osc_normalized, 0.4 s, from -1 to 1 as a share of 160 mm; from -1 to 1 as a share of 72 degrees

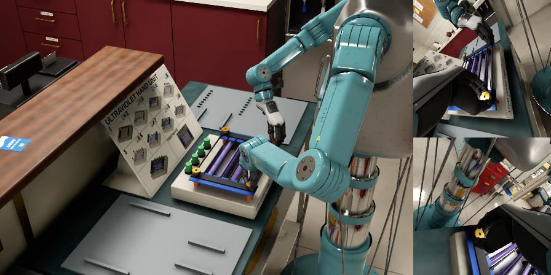R 285 -47 116, 0 -1 -100, -69 72 0, 17, tips 14 31 123, 24 63 125, 5 63 124. L 284 205 117, 0 1 -100, -52 85 0, 17, tips 16 -31 123, 24 -63 124, 6 -64 124. Base. Camera -67 1319 1070, 33 -76 -56, -92 -39 -2

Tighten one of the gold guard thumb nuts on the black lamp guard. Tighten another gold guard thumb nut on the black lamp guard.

[-0.007, 0.003, -0.001, -0.007, 0.003, -0.596, 0.94, -0.006, -0.065, 0.030, 0.004, 0.033, 0.012, 0.007, 0.028, 0.013, 0.005, 0.005, -0.006, 0.003, -0.002, -0.594, 0.95, -0.012, 0.042, 0.021, 0.001, -0.011, 0.008, 0.000, -0.011, 0.006, 0.000, 0.000, 0.000]
